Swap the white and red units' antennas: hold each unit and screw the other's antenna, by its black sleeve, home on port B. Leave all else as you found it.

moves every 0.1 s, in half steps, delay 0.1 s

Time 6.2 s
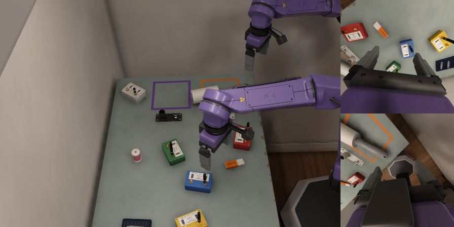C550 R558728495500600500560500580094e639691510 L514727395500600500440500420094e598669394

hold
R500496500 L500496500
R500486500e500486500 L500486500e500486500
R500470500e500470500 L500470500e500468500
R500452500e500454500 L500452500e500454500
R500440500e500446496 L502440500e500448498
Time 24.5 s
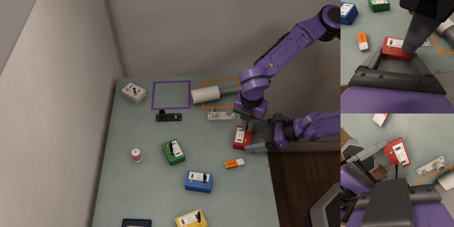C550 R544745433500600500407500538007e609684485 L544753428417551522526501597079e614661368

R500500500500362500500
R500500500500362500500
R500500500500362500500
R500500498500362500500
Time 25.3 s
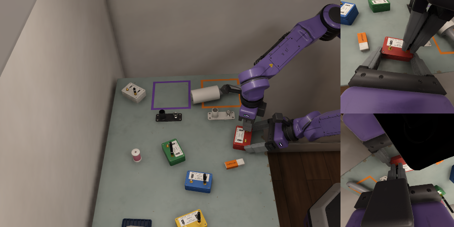C550 R544745433500600501472501404007e609683484 L543753428417551521525501597079e614661368

R500500498500362500500
R500500498500362500500
R500500498500362500500
R500500498498362500500
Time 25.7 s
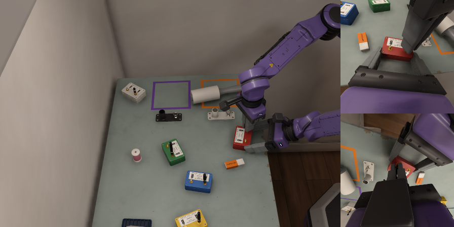C550 R544745433500600501552501415007e609682484 L543753428417551521525501597079e614661368

R500500498498362500500
R500500498498362500500
R500500498500362500500
R500500498500362500500
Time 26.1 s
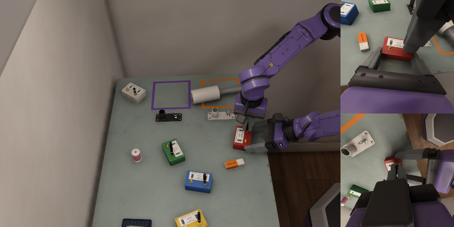C550 R544745433500600500598500481007e610682485 L543753428417551521525501597079e614661368

R500500498500368500500
R502500498500408498500
R502500498500452498500
hold
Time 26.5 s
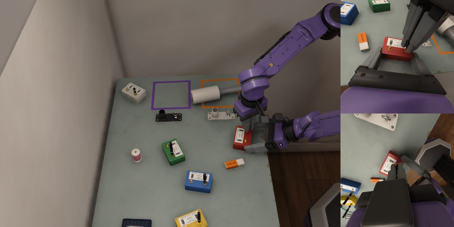C550 R544745433500600501588500548007e610682484 L543753428417551521525501597079e614661368

hold
hold
R502500498498548500510
R500500498498594500508
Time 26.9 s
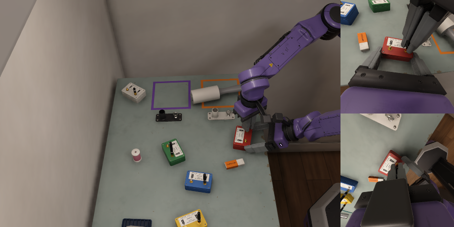C550 R544745433500600501586500550007e610682484 L543753428417551522525501597079e614661368

R500500500500628500500
R500500500500636500500
R500500500500638500500
R500500500500638500500
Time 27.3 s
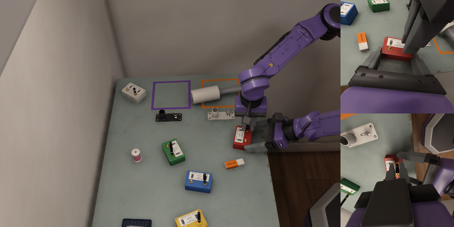C550 R544745433500600500598500480015e610682484 L543753428417551522526501597079e614661368

R500500500500638500500
R500500500500638500500
R500500500500638500500e502494498
R500498500500638500500
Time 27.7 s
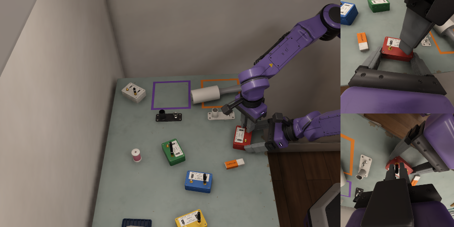C550 R544745433500600500551500414015e609683485 L543753428417551522526501597079e614661368

R500498500500638500500
R500500500500638500500
R500500500500638500500
R500500500500638500500
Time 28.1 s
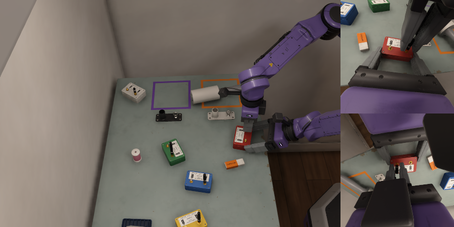C550 R544745433500600500470500405015e610682484 L543753428417551522526501597079e614661368

R502500500500638500500
R502500500500638500500
R500500500500638500500
R500500500500638500500
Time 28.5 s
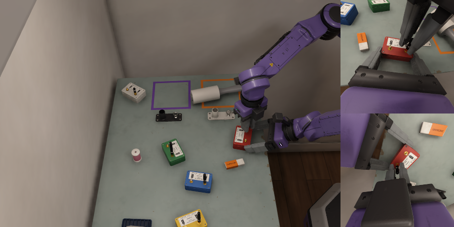C550 R544745433500600500409500458015e610682485 L543753428417551522526501597079e614661368

R500500500500638498500
R500500500500638498500
R500500500500638500500
R500500500500630500500
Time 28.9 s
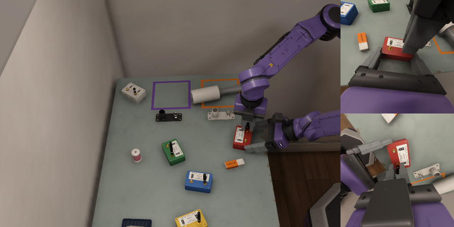C550 R544745433500600500408500539015e609683485 L543753428417551522526501597079e614661368

R500500500500592500500
R500500500500548500500
hold
R500500500500502500485
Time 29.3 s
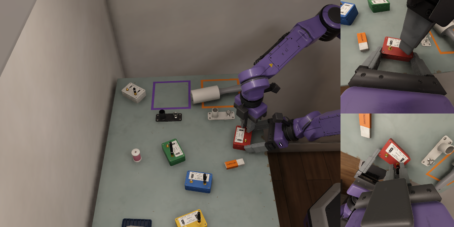C550 R544745433500600500439500579015e609683485 L543753428417551522526501597079e614661368

hold
hold
hold
R502498500500492500500
R502498500500454500500
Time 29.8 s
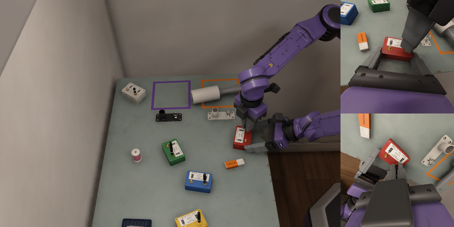C550 R544745433500600500439500579007e609683485 L544753428417551522526501597079e614661368

R502498500500410500500
R500500500500376500500
R500500500500366500500
R500498500500362500500
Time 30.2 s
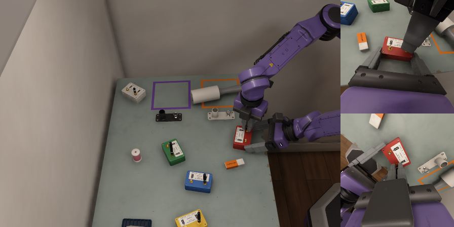C550 R544745433500600500411500547007e609683485 L544753428417551522526501597079e614661368

R500498500500362500500
R500498500500362500500
R500498500500362500500
R500498500500362502500
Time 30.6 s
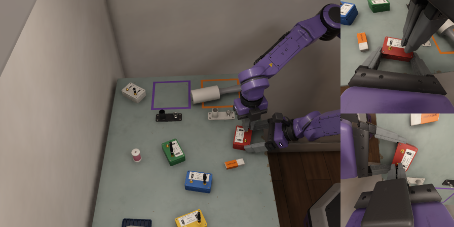C550 R544745433500600500406500466007e609683485 L543753428417551522526501597079e614661368

R500498500500362502500
R500498500500362500500
R500500500500362500500
R500500500500362500500
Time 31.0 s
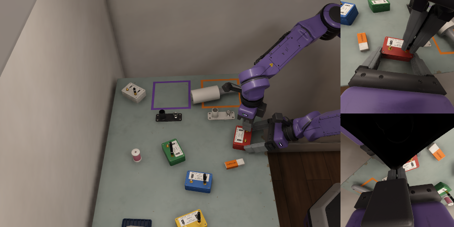C550 R544745433500600500462500407007e610682485 L543753428417551522525501597079e614661368

R500498500498362500500
R500498498500362500500
R500498498500362500500
R500498498500362500500
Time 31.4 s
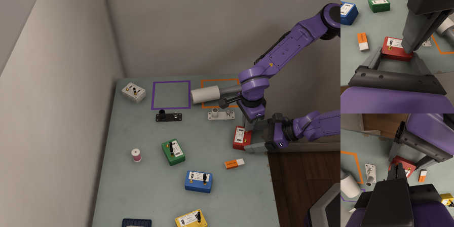C550 R544745433500600500543500410007e610682485 L543753428417551521525501597079e614661368

R500498498498362500500
R500500498498362500500
R500500498498362500500
R500498498500362500500
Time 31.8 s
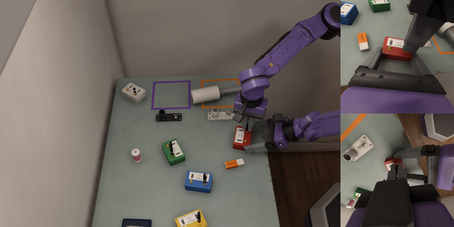C550 R544745433500600500596500471007e610682484 L543753428417551521525501597079e614661368

R500498498500370500500
R502498498500408500500
R502500498500452500500
hold
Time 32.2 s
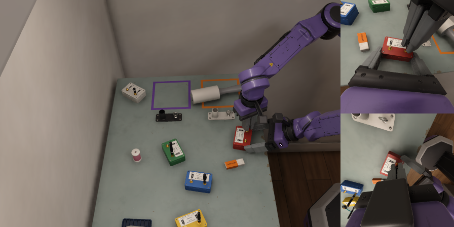C550 R544745433500600500589500545007e610681484 L543753428417551522525501597079e614661368

hold
hold
R500500498500546498510
R500500498498594500508
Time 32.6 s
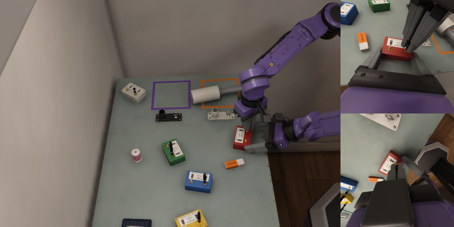C550 R544745433499600501586500551007e610681484 L544753428417551522526501597079e614661368

R500500498500628500500
R500498500500638500500
R500500500500638500500
R500500500500638500500
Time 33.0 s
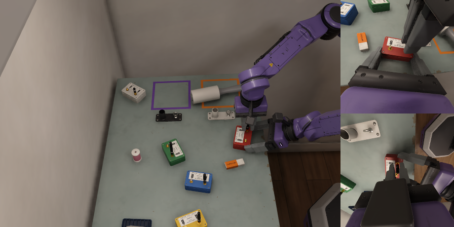C550 R544745433500600500599500490015e610682484 L544753428417551522526501597079e614661368

R500500500500638500500
R500500500500638500500
R500500500500638500500
R500500500500638500500
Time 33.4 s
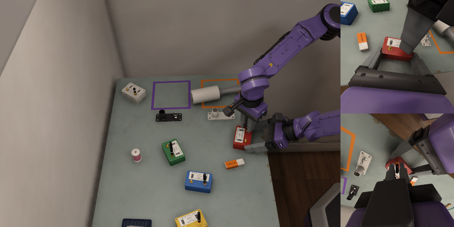C550 R544745433500600500559500419015e609682484 L544753428417551522526501597079e614661368

R500500500500638500500
R500500500500638500500
R500500500500638500500
R502500500500638500500e502494500
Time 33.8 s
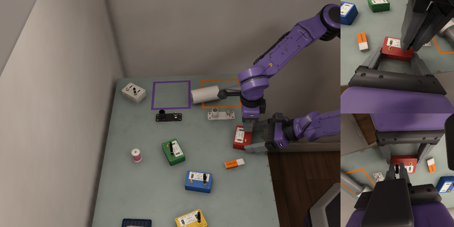C550 R544745433500600500480500402015e609683485 L544753428417551522526501597079e614661368

R502500500500638500500
R500498500502638500500
R500500500502638500500
R500500500500638500500
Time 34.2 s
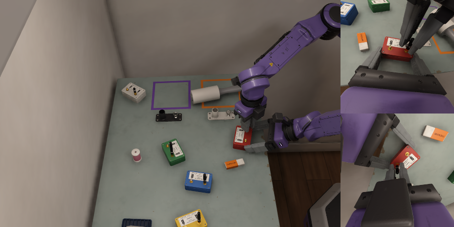C550 R544745433500600500414500449015e610682485 L543753428417551522526501597079e614661368

R500500500500638500500
R500500500500638500500
R500500500500638500500
R500500500500630500500
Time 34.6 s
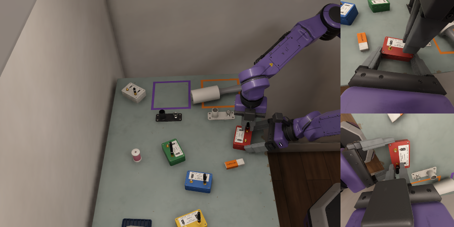C550 R544745433500600500404500530015e609683485 L543753428417551522526501597079e614661368

R500500500500592500500
hold
hold
R500500500500502500485
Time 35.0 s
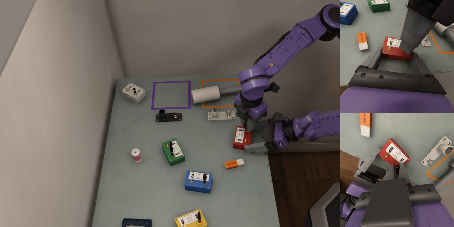C550 R544745433500600500438500579015e609683485 L543753428417551522526501597079e614661368

hold
hold
hold
R500500500500492500500
